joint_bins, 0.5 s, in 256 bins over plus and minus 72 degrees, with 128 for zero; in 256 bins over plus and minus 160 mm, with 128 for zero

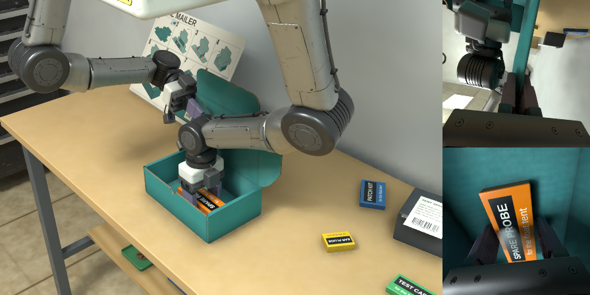R joints 22 9 -107 81 20 -68 9, 139 27 17, 0 0 -100, 100 1 0, 60. L joints -26 5 2 103 76 -88 77, 210 114 180, -2 -94 -34, 100 -2 0, 8. Torso joints 691. Base. Camera -448 -766 773, 53 66 -53, 77 -63 0

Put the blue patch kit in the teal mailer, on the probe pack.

134 133 128 151 130 112 133 169 128 128 128 128 128 128 128 14 128 128 128 128
